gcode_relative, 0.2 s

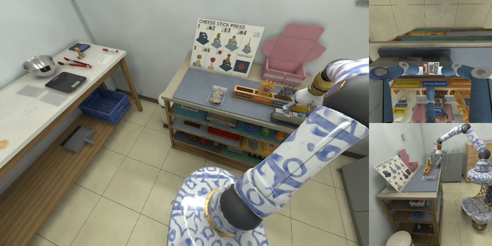R 484 -358 899, 13 -5 -99, 74 67 6, 48, tips 0 -33 136, 27 16 133, -27 15 133. Base. Camera 12 153 1437, 58 2 -82, 4 -100 0

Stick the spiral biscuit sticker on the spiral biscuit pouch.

G91 G1 X0.2 Y-1.0 Z-1.4 A0.2 B0.1 C0.3 S47.8
M100 (thumb) 0.0 -4.4 0.3
M100 (index) 5.7 3.9 2.9
M100 (middle) -5.6 3.9 2.5
